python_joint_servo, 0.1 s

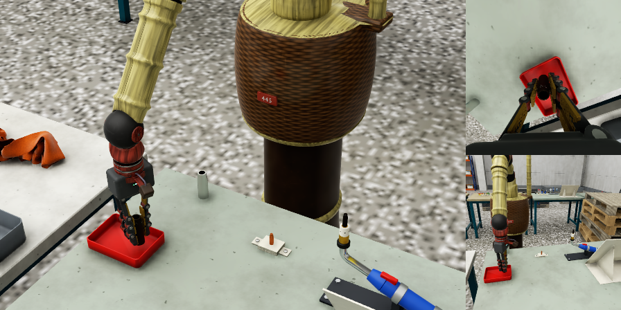R joints 2 56 21 68 0 35 109, 719 -24 59, -1 0 -100, 93 -36 -1, 24. Torso joints 455. Base. Camera 1686 933 1209, -67 -47 -58, -56 83 -3
arm.servo_j([0.037, 0.982, 0.374, 1.180, 0.001, 0.605, 1.901])
arm.gripper.move(0.024)
torso.move(0.455)
base.move(0.000, 0.000, 0.000)

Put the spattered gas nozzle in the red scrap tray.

arm.servo_j([0.036, 1.005, 0.378, 1.165, 0.001, 0.585, 1.901])
arm.gripper.move(0.000)
